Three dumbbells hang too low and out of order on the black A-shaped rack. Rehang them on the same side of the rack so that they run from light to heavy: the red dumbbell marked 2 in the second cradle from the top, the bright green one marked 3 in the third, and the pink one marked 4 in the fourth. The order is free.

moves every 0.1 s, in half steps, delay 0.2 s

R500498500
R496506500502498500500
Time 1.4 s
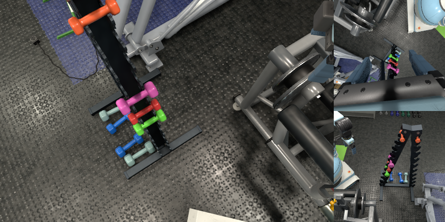C571 R564618316500600500480500402094e542568208

R488516503506496497497
R474536504512494497500
R459556508516492495497
R447572511522488494500
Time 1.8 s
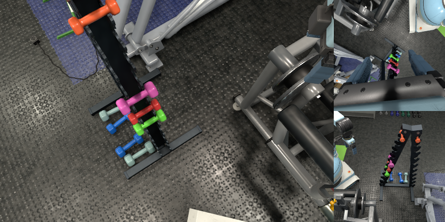C571 R562620317501600503482503402091e542568207

R439582514526484494500
R437584512528484494500
R435588514528484494495
R435588512528482496500
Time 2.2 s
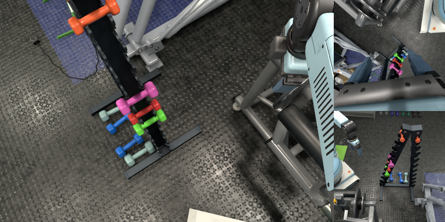C571 R550637319504598519491519402089e538565199

R435586512528482496500
R433584512528482497500
R433586514526482500496
R433586512526482500500
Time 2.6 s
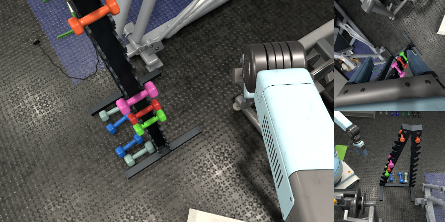C571 R536656322504592539505539408084e535564195

R431586512524482502497
R431586510524482502500
R433588512524484504500
R431584510524482504500
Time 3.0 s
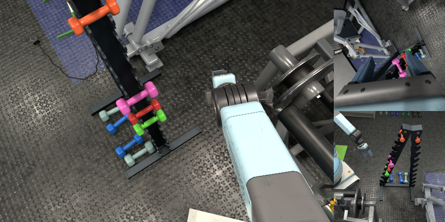C571 R521675325498583555516555418077e533565198

R433586512523482506495
R429584510523482508500
R431584510523484508500
R430584508523484510500
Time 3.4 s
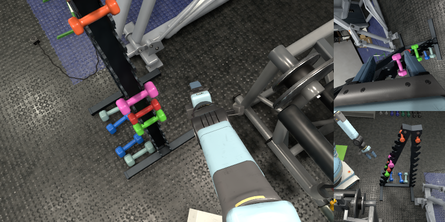C571 R507693327487573568524568431072e527569210

R431586510523484510496
R431584510523484512500
R428584508523484514497
R430582508524484516500
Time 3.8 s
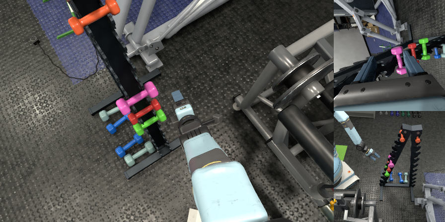C571 R492712329475559576526580446068e517579228

R428582508524484516500
R430580508526486518500
R432580506528486520496
R436576506526488520500e466622589
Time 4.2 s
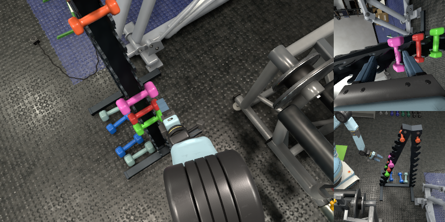C571 R476730331460542581522591464065e508596249

R442568505526488520500e473620577
R454552504522492516500e479600556
R468534503515494511500
R484514501509496507500
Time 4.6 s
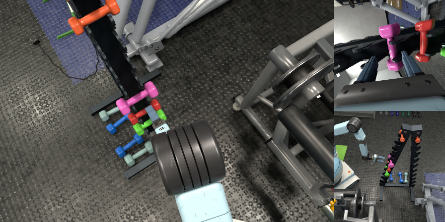C571 R463746333448520583511598483061e500621267

R496504500
hold
hold
R500498500
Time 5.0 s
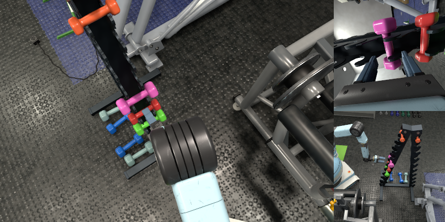C571 R460750333446514583507599488061e498631272

hold
hold
R500494500
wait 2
R502498500
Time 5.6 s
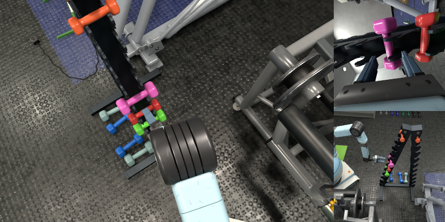C571 R460750333446514583507599488061e498631272

hold
R500498502
R495498510
R488500521
R477502538
R467504555
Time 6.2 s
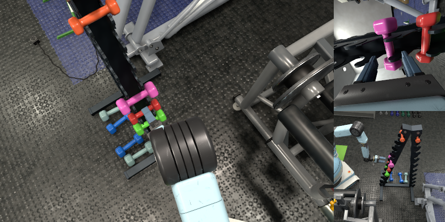C571 R459750334446514583507599488061e498631272

R462506564
R462508564e491524509
R465506555e493522509
R472504545e493520507
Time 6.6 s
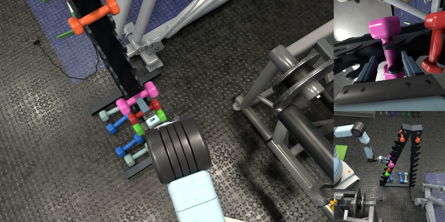C571 R453751344446514583507599488061e495634273

R477504532e492516505
R486502523
R493498511
hold
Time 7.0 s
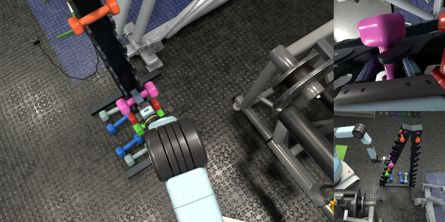C571 R446753355446514583507599488061e494639275

R502498500500500498460
R500498500500500498460
R500496500500500500460
R500496500500500502460
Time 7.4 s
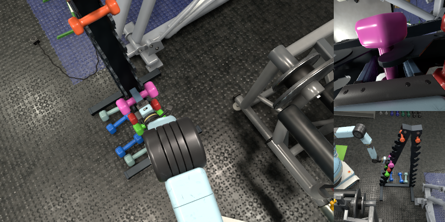C571 R445753356446514583508599488055e494640275

R502496500500500500460
R500494502
hold
hold
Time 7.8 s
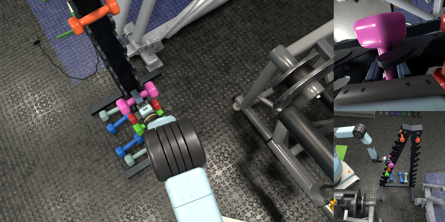C571 R445753356446514583508599488034e493640275

R500484500
R502472498
R505458493
R509452489
R514448479
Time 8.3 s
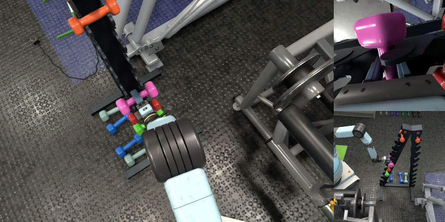C571 R446752356446515583508599488034e493638274

R520450472
R527454461e519462486
R532460455
R537450446
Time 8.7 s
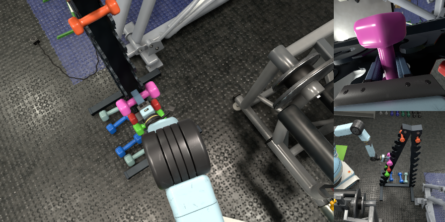C571 R448744352446515583508599488034e495630270

R535436447
R523412468502500502500
R506392495504500504500e524428456
R491388513506500503500
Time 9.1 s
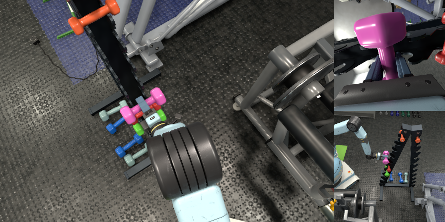C571 R456734340446515583508599488034e499619266

R489400517504500504500
R489424513
R495448510502500502500
R498470504
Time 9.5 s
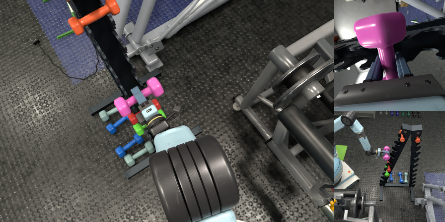C571 R454716342446511583506599490034e502605256

hold
hold
hold
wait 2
R502490498
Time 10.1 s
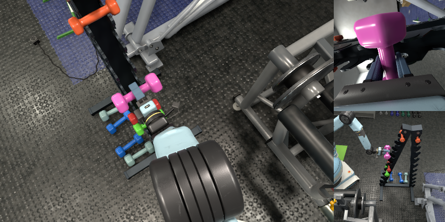C571 R454710343446511583506599491034e503602253

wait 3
R497490508
R488492521
R477498536e496522518
R472502545
R474506543
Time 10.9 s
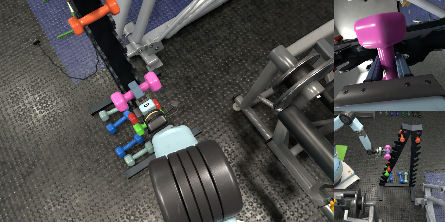C571 R452710346446511583506599491034e502603254

R475508534
R481514530
R486514525
R489516517
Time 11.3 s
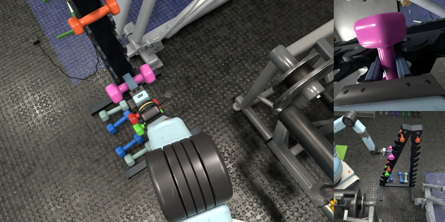C571 R447713354446510583506599491034e500609258

R493514513
R497516506
R498512504
R500510500
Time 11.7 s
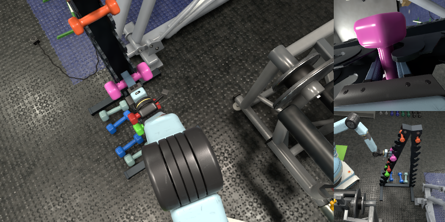C571 R443719359446511583506599491034e498614262

R500512500500498500526
R502506498
hold
R502498500500500500500
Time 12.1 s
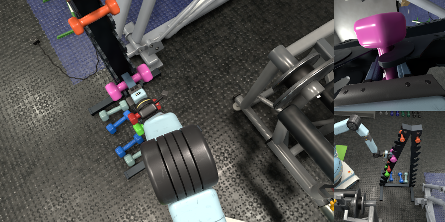C571 R443723360445511583506599491034e497618264

hold
hold
R502500498
hold
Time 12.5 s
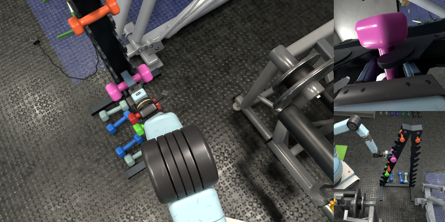C571 R443723360445510583506599492060e497618264

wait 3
R509496487
R520494472e514486495
R536490449e519474490
R548490431e521468484
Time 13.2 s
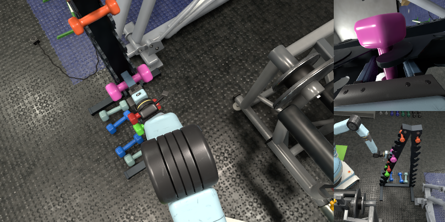C571 R444723359445510583506599491060e497618264

R557492417e520466482
R558502412e519476488
R550538425e509512511
R535578447498500498500e495552537
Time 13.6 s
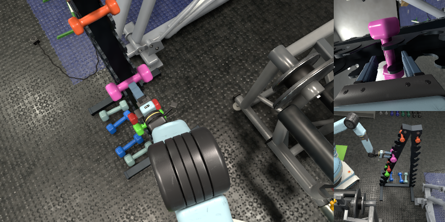C571 R453722345445510583506599491060e501612261

R521606468e487580551
R512610481496500498500e485592554
R509614487496502498500e485598552
R509614487496502498500e484602548
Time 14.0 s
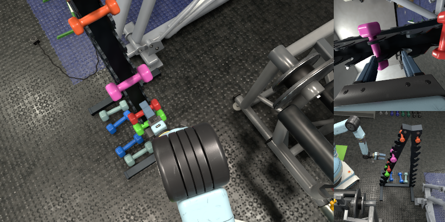C571 R460736333445512583507599490060e501619266

R509614487496500496500e486604541
R509612489e487604537
R507612487498500498500e489608533
R507614487496500498500e490608527
